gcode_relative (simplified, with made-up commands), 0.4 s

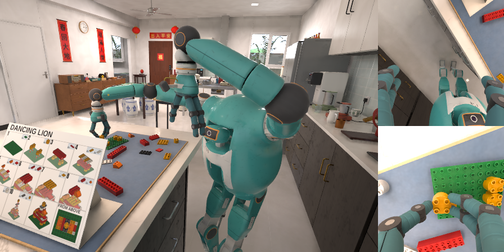R 535 -538 78, -1 -1 -100, -92 -38 1, 22, tips 0 -21 145, 12 19 146, -12 19 146. L 414 146 322, 0 0 -100, 0 -100 0, 126, tips 0 75 145, 12 -74 147, -12 -74 147. Base. Camera 734 622 502, -55 -78 -31, -82 57 4

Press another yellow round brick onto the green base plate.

T1 G91 G1 X-10.5 Y-14.1 Z-2.5 A0.2 B0.0 C3.9 S7.9
